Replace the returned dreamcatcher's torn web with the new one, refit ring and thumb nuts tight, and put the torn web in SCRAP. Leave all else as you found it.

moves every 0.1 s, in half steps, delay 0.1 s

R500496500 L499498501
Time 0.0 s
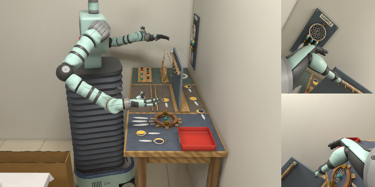C525 R511651566570491571571505430080t513490603i518589604m503590605e405617565 L538615733544504410410502456081t513510603i518411604m503411605e433635787

Lm500501500
R499498501 Li498500500m500516499
Li496500500m500537488
Li496500500m501548468
Li497500500m502537463
Lm502518471
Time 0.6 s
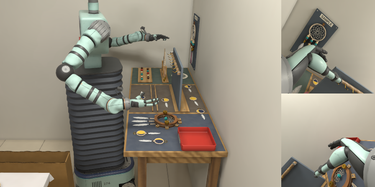C525 R511651566570491571571505430080t513490603i518589604m503590605e405617565 L538615733544505410410502456065t513510603i514411604m504454586e432635787

Lm501505487
Lm500502494
Lm500500496
L500490500t500494501i499505501
L500478500t500489501i499511501
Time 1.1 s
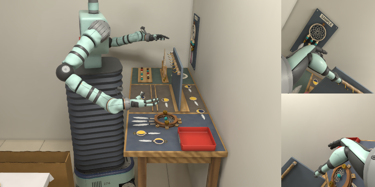C525 R511651566570491571571505430080t513490603i518589604m503590605e405617565 L538615733544505410410502456060t513511603i513411604m505464564e432635787

L499470501t500488501i500512501
L500468503t500487500i500513500
L501474501t500488500i500512500
L500482500t500488500i500512500
L499490501t500492500i500507500m500500499
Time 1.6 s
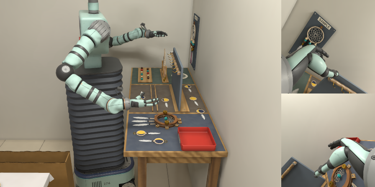C525 R511651566570491571571505430080t513490603i518589604m503590605e405617565 L539609733543505410410502457033t513493605i513430605m505463563e435635787

Lt501477496i502521496m500500497
Lt500498500i500502500m500500499
Lt500499500i500502500m500500501
Lt499507501i499492501
Lm500500501
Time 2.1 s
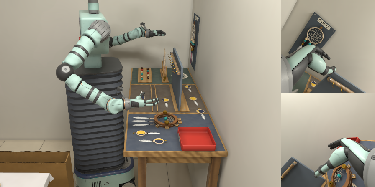C525 R511651566570491571571505430080t513490603i518589604m503590605e405617565 L538608733544505410410502457016t513481604i513441605m505463561e435634787

Lt500502500i500497500
L500494503
hold
hold
hold
B500497497
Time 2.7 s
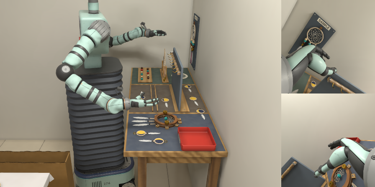C525 R511651566570491571571505430080t513490603i518589604m503590605e405617565 L538607733544505410410502456022t513484604i513437605m505463562e435634787

B500488491
L500498497 B499475482
B499463473
B498454465
B498447460
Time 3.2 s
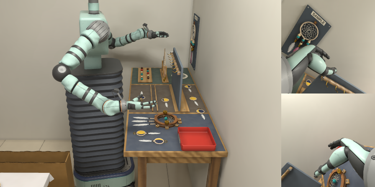C525 R507650554574492567567504426080t513490603i518589604m503590605e401617557 L543608720539504408408502461022t513484604i513437605m505463562e443634776

B497441456
B497438454
B497438453
B497440454
R499496502 B497445458
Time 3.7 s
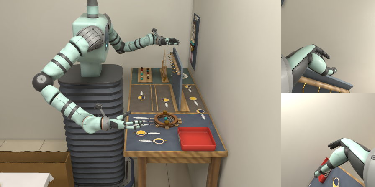C525 R492651513583492555555505417080t513490603i518589604m503590605e385617531 L553608670524505403403502476022t513484604i513437605m505463562e464634740

B498451464
B499460470
B499471478
B499483487
hold
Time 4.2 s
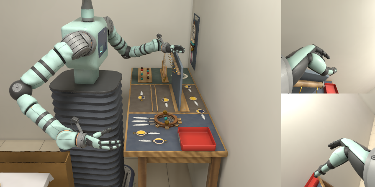C525 R471652476590491542542505410080t513490603i518589604m503590605e370617513 L554607623510505401400502490022t513484604i513437605m505463562e475634711

hold
hold
hold
hold
hold
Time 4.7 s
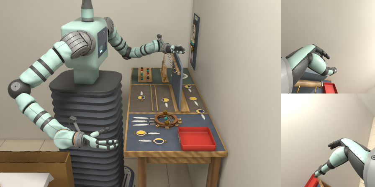C525 R470651476591492541542505409080t513490603i518589604m503590605e369617512 L554608623509504400400502491022t513484604i513437605m505463562e476634709

hold
hold
hold
hold
E504500
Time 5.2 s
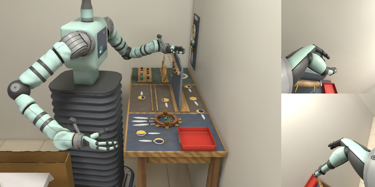C525 R469651475591491541542505409080t513490603i518589604m503590605e369617512 L554608621509505401400502491022t513484604i513437605m505463562e476634708

E522498
E553495
E587492
E614490
E627490
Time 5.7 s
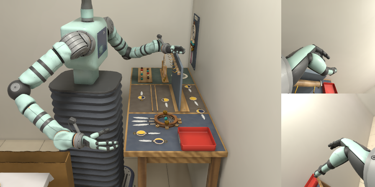C525 R469651475591491541542505409080t513490603i518589604m503590605e369617512 L554608621509505401400502491022t513484604i513437605m505463562e476634709

E624490
E605491
E573494
hold
hold
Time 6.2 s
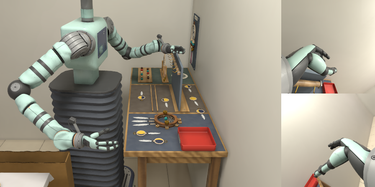C525 R470651475591491541542505409080t513490603i518589604m503590605e369617512 L554608622509505401400502491022t513484604i513437605m505463562e476634709

hold
hold
hold
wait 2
L509502529504496507500
L519506561510492514500
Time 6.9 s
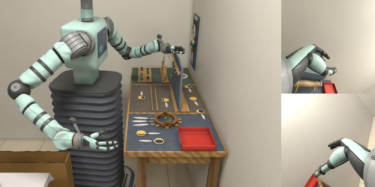C525 R469651475591491541542505409080t513490603i518589604m503590605e369617512 L554608622509505401400502491022t513484604i513437605m505463562e476634709

L527510586515486521500
L534512603517482526500
L536514610519480528500
L534514611519478528500
L532514609519476528500
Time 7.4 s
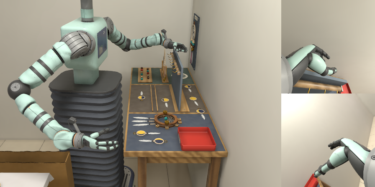C525 R469651475591491541542505409080t513490603i518589604m503590605e369617512 L562612646520521404404484477022t513484604i513437605m505463562e474621723

L532514611522474529500
L530514610522470529500
L528514611521468527500
L526516611521468527500
L524518610521468527500
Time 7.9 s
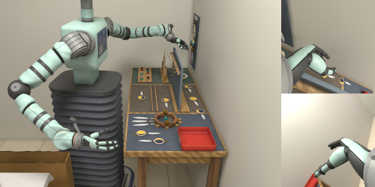C525 R469651475591491541542505409080t513490603i518589604m503590605e369617512 L571617677534545418421466449022t513484604i513437605m505463562e472603733

L522520611521466527500
L519522609520464525500
L517524608520462523500
L515526608522462523500
L510532608522460523500
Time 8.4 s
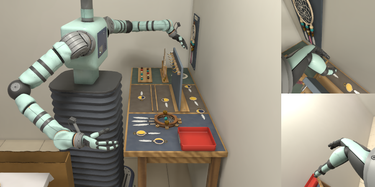C525 R470651475591492541542505409080t513490603i518589604m503590605e369617512 L577624709543568441452462421022t513485604i513437605m505463562e475593735

L508536606522460523500
L507542603524460522500
L504550599525460521500
L504560593525460521500
L501570585525462520500
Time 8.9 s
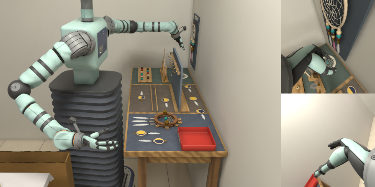C525 R470651475591492541542505409080t513490603i518589604m503590605e369617512 L579636740543586474493474404022t513485604i513437605m505463562e483593730

L500580569524468516500
L501586552521474512500
L501574529515482508500
L502554512510490505500
L501530502
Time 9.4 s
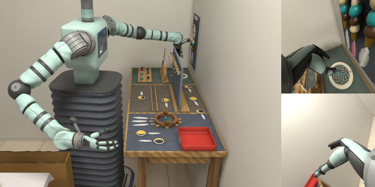C525 R470651475591492541542505409080t513490603i518589604m503590605e369617512 L578657759534594500523492403022t513485604i513437605m505463562e498601717

hold
hold
hold
hold
hold
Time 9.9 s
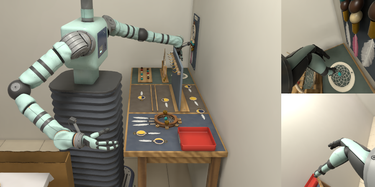C525 R470651475591492541542505409080t513490603i518589604m503590605e369617512 L579661760533594503524495403022t513485604i513437605m505463562e500603713

hold
hold
L499496498
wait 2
L497498499
R500506500e502502493 L497506499e499514498
R500522500e504508486 L500522500e499536498
R499536498e505518484 L500538500501500502500e500554500
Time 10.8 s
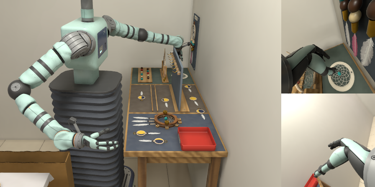C525 R470652475591492541542505409080t513490603i518589604m503590605e370617511 L579662759533594503524495403022t513485604i513437605m505463562e500604713

R499546498e506528486 L500546500e500564500
R500546500e509528487 L500546500e498562501
R498540501e507526489 L500540500e497556503
R498536501e506526492 L500536500e497556503
R498534501e505526494 L498534501e495556506
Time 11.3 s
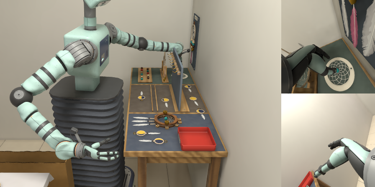C525 R470664475591492541541505409080t513490603i518589604m503590605e372624507 L579675759532595503524495403022t513485604i513437605m505463562e500620712

R498536501501500502500e506526494 L498534501e495558504
R498534501e506524492 L498534501e497558503
R500532500e507522489 L499530498e496560501
R499524498499500498500e507518489 L500522500e496562501
R497512499e505508490 L498508501e499550496
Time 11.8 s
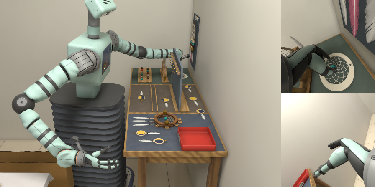C525 R470675475591492541541506409080t513490603i518589604m503590605e374631505 L579686759532595503524495403022t513485604i513437605m505463562e499636713

R498500501e502500493 Le500526492
hold
hold
hold
L498502501499500498500t500499500
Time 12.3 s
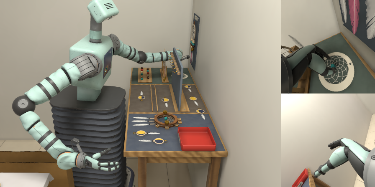C525 R470677475591492541542505409080t513490603i518589604m503590605e374632504 L579687759532595503524495403022t513485604i513437605m505463562e498643712

L495512504t500497500i500501500
L490520509501498497500t501491499i501508499m500500498
L492526507t500497500i500502500m500500499
L495528504500500500500t500502500i500499500m500500501
L496522501m500500501
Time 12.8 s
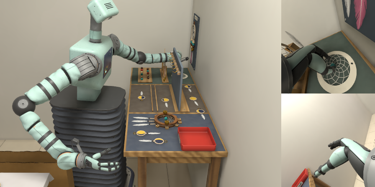C525 R470677475591492541542505409080t513490603i518589604m503590605e375632503 L577691760534594504525495403014t513479604i514441604m505463561e497644713

L497512499i499498501
L498506501
hold
L500506500
Li499499500
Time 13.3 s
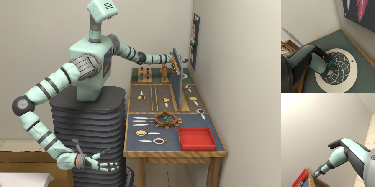C525 R469677475591492541542505409080t513490603i518589604m503590605e375632504 L577694761534594504524496403020t513484604i513438605m505463562e498644712

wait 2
L500504500t500496500i500504500
L500502500
Lt500496500i500505500
Lt500497500i500505500
Lt500501500i500505500
hold
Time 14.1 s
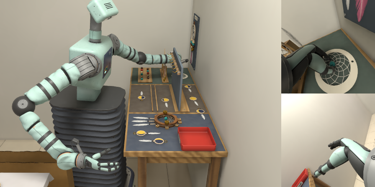C525 R470677475591492541542505409080t513490603i518589604m503590605e375632504 L577694761533594504525496403016t513480604i513441606m505463562e498644712

Li500506500
Lt500501500i500506500
L498500501i500505500
Li500506500
L500496500i500506500
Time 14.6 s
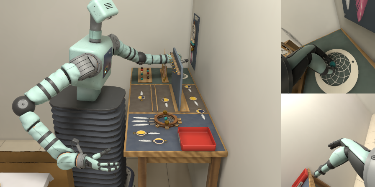C525 R470677475591492541542505409080t513490603i518589604m503590605e375632504 L577694761533594504525495403014t513483604i513449606m505463562e498644712

L499490498i501506500
L498480501i501507499
L498470501t500495499i501505498
L494452495499502503500t501489498i502509496m500500498
L491432490499506504500t500495500i500501500m500500501
